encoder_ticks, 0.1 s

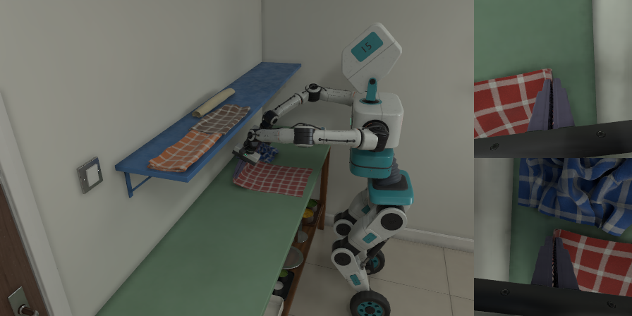R joints 98 9 -114 65 84 -61 -23, 662 -70 59, 42 -4 -91, -90 10 -43, 3. L joints 99 24 -116 66 91 -52 -51, 689 179 59, 42 -5 -90, 90 -10 43, 3. Torso joints 292. Base. Camera 207 1810 999, 25 -86 -44, -96 -26 -4
3166,2151,750,2783,3001,1350,1785,3,3176,2322,725,2799,3085,1451,1467,3,292,0,0,2048

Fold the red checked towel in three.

3149,2125,734,2716,3020,1375,1748,6,3146,2291,736,2728,3095,1459,1431,5,293,0,0,2048
